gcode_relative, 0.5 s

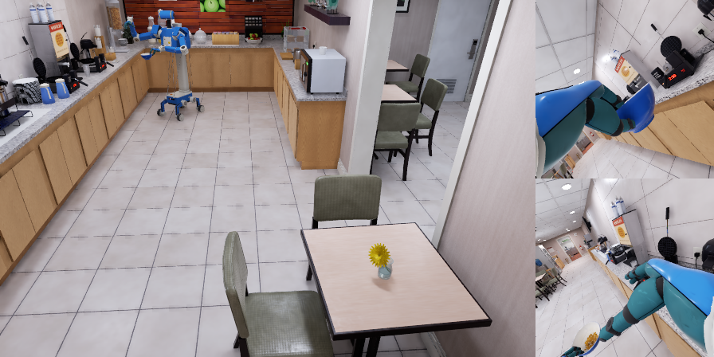R 525 -262 1341, 22 86 -46, 97 -25 1, 96, tips 15 -12 123, 21 106 124, 4 106 125. L 543 80 1010, 69 -10 -72, -71 11 -69, 0, tips 15 -38 124, 21 -53 125, 4 -54 125. Base. Camera 4197 4095 2000, -75 -44 -49, -51 86 1

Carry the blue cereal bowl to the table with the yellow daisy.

M100 (base) 116.7 109.6 11.2
